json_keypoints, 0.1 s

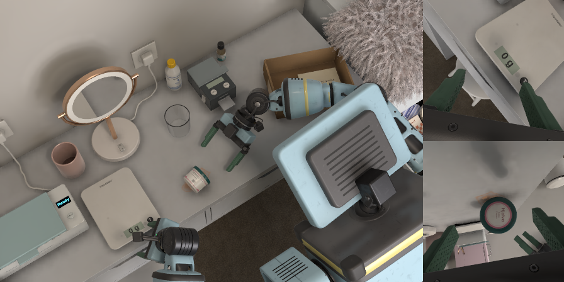R 597 184 65, -14 79 -60, -99 -17 0, 102. L 477 494 87, 52 29 -80, 63 -77 13, 75. Camera -57 564 1606, 41 -22 -89, -54 -84 -3
{"right": {"points": [613.1, 90.0, 137.7, 657.1, 194.7, 65.3, 536.7, 174.2, 65.6]}, "left": {"points": [414.7, 459.4, 182.8, 507.1, 457.8, 92.6, 447.2, 531.1, 80.5]}}

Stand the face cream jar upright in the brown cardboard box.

{"right": {"points": [610.6, 99.8, 129.3, 655.8, 204.7, 58.0, 535.1, 185.8, 58.3]}, "left": {"points": [414.6, 459.4, 182.8, 507.0, 457.7, 92.6, 447.2, 531.0, 80.5]}}
